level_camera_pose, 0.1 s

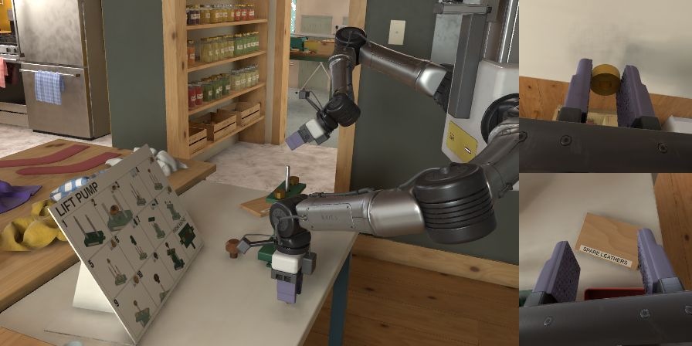R 117 404 1435, -73 62 29, 37 0 93, 57. L 78 577 896, 0 100 0, 38 0 93, 27. Base. Camera 617, 1 33 94, 100 -3 0
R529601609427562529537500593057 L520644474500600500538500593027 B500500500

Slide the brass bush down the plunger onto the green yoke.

L519633480500600500538500593000
